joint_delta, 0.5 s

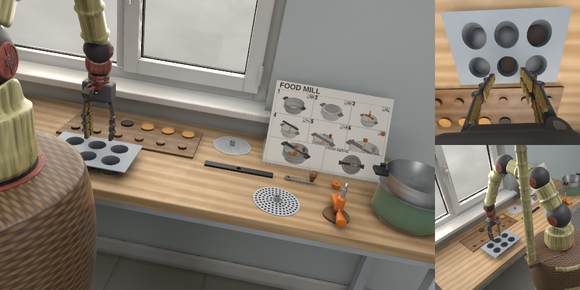R joints -31 32 39 83 0 27 4, 513 296 72, 0 0 -100, -47 89 0, 63. Torso joints 365. Base. Camera -222 -603 668, 76 46 -47, 57 -81 13

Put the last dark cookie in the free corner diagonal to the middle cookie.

R514624418342500615486500
